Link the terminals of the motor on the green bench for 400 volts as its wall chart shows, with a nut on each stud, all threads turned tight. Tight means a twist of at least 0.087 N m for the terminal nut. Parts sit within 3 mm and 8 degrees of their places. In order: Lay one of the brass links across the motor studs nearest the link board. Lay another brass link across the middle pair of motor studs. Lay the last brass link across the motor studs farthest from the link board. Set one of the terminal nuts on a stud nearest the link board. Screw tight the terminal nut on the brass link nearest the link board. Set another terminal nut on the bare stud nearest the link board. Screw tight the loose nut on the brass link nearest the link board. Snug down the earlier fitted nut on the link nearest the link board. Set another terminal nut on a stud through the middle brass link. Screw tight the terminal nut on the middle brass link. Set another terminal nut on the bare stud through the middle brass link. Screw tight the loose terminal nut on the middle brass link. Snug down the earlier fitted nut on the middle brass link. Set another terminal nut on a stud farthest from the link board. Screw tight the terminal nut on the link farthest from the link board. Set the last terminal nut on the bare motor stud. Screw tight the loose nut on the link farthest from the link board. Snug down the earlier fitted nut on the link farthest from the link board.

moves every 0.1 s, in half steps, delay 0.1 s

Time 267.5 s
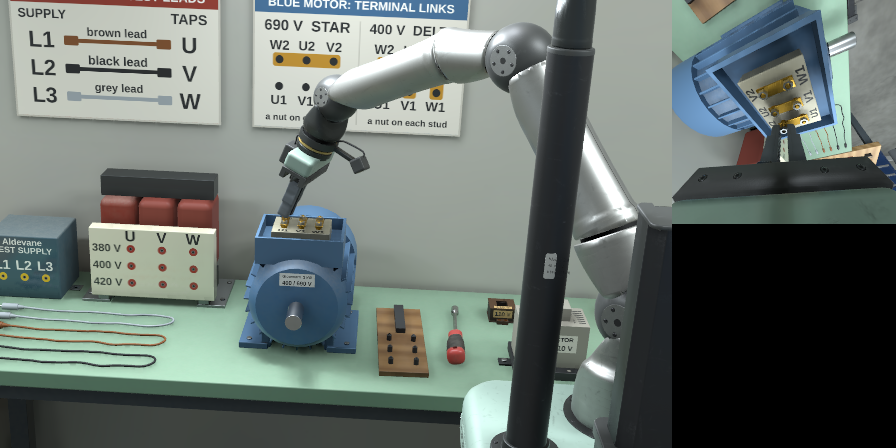C519 R486641658464592514465500406009e571558593

hold
R502502501500512500500
R502500501500526500500
R500500500500540500500
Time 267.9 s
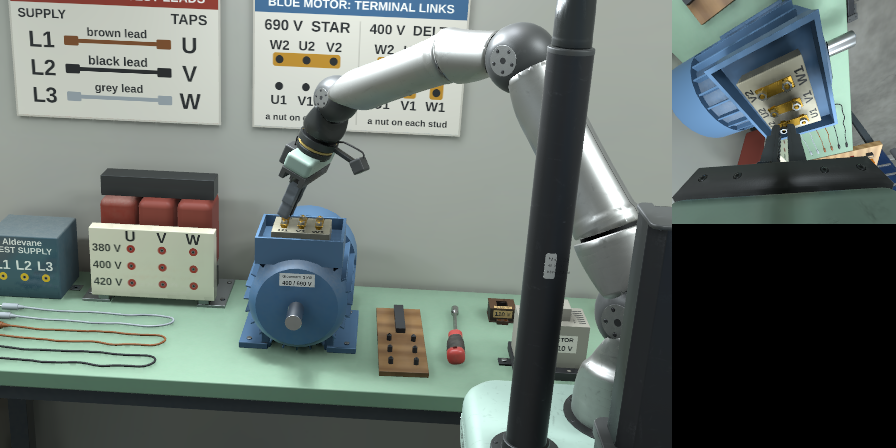C519 R486641658465592516459500409009e570558591

R500500500500550500500
R500500500500552500500
R502500501498552499500
R500500500498548499500
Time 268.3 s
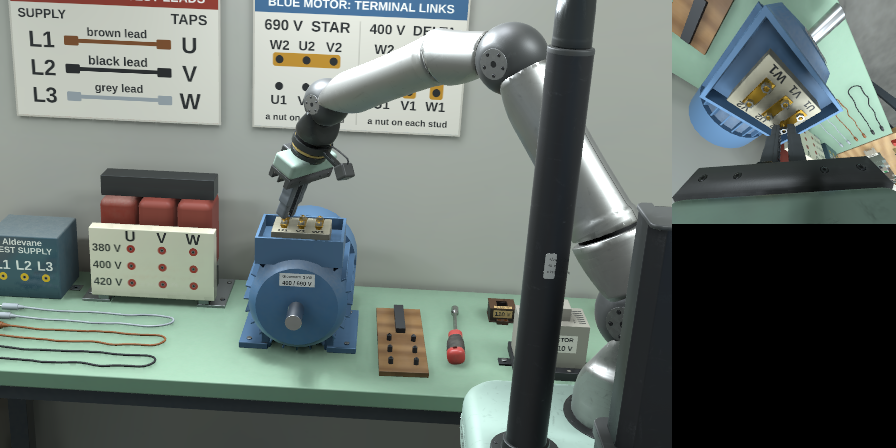C519 R486641659475592529425500434009e564558584

R500500500500542500500
R500498500499532502500
R500498500499520502510
R500498500500510500508
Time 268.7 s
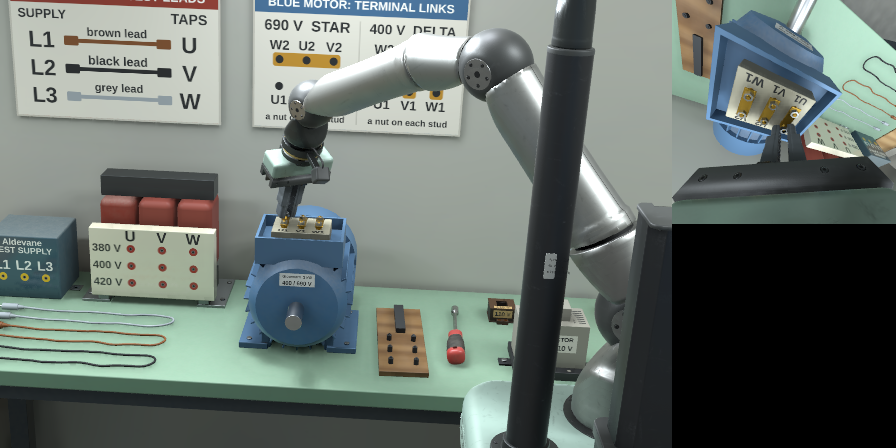C519 R486641659483592534411500454011e560559580

R499500498501500498500
R498500499496486493500
R500498500491472487500
R502500501490452478500e496514528
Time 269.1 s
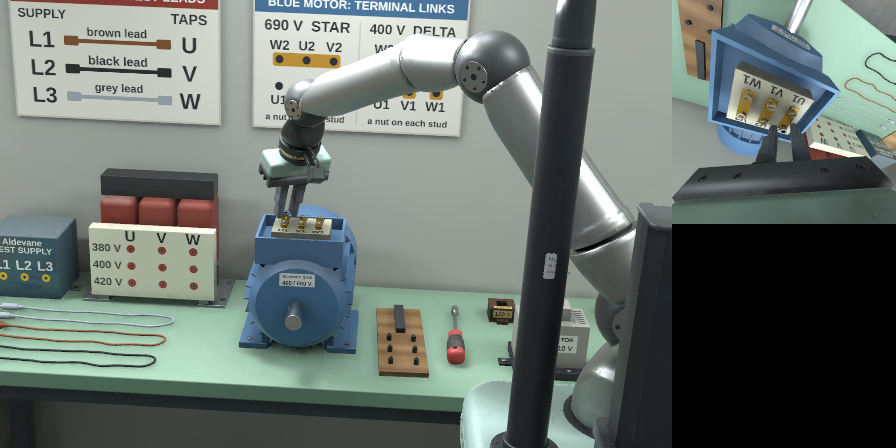C519 R486641658485594532414503450017e559560582

R501500498490432472500
R499502498488414471500
R502504501486402471500
R502502501486398475500
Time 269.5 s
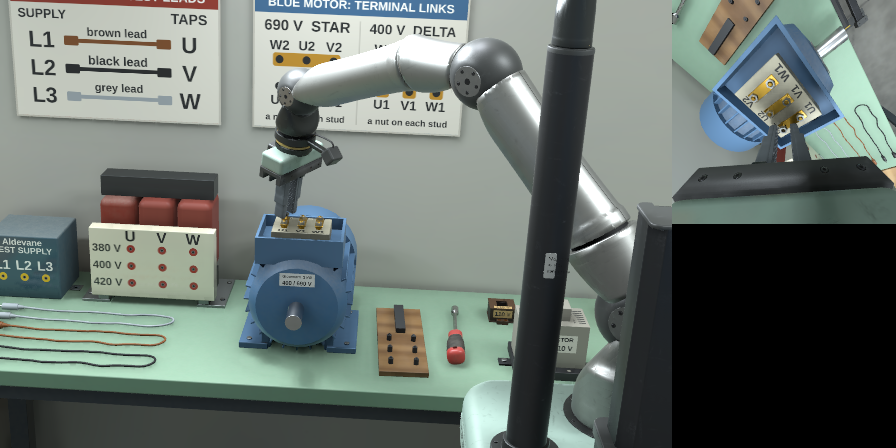C519 R487641658491598516456511411017e558566592

R500500500487396481500
R500500500489396486500
R501502498491394489500
R501500498494394492500
